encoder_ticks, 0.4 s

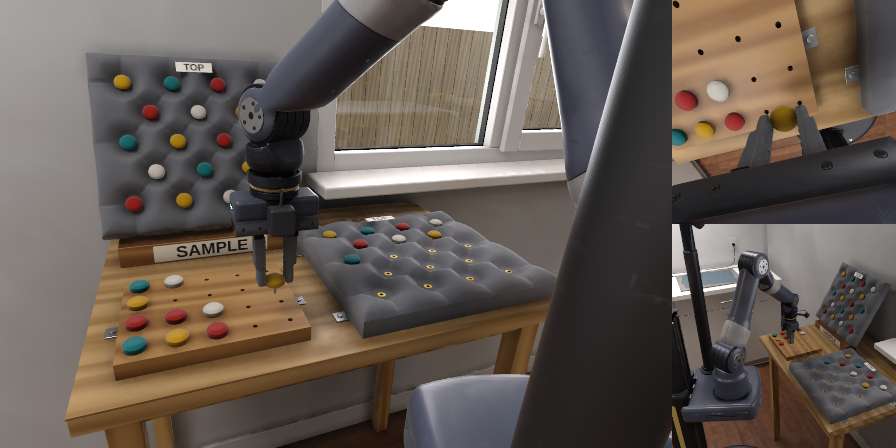R joints -52 35 93 0 51 31, 323 343 72, 0 1 -100, 36 -93 -1, 28. Torso joints 542. Base. Camera -195 273 359, 93 -2 -37, -1 -100 5
1453,2447,3110,2052,2631,2398,28,542,0,0,2048

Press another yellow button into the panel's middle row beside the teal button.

1588,2441,3112,2050,2635,2263,21,542,0,0,2048
